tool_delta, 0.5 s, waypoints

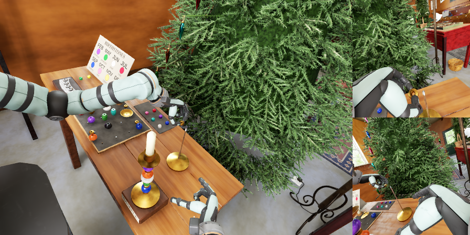R 105 478 281, -59 37 72, 77 0 64, 61, tips 13 -11 103, 13 89 104, 5 36 63. L 90 463 520, 39 86 -33, -65 0 -76, 7, tips 15 -24 91, 15 -51 92, 5 -37 56. Base. Camera 662, 10 64 76, 99 -15 0

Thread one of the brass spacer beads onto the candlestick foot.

R500500500500500500499t500500500i501500500m500500500 L512499507494495496498t500499500i501503499m500500500 B500500500
